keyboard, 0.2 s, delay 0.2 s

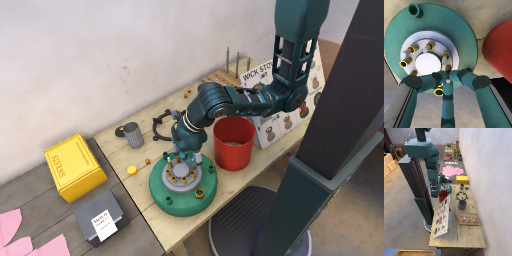R -48 570 410, 0 100 0, 100 0 -4, 4, tips 0 -10 152, 9 5 153, -9 5 153. Base. Camera 707, -6 72 69, 100 9 0

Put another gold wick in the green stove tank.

> r1 z11 thumb 0 -5 0 index 5 2 0 middle -6 3 0
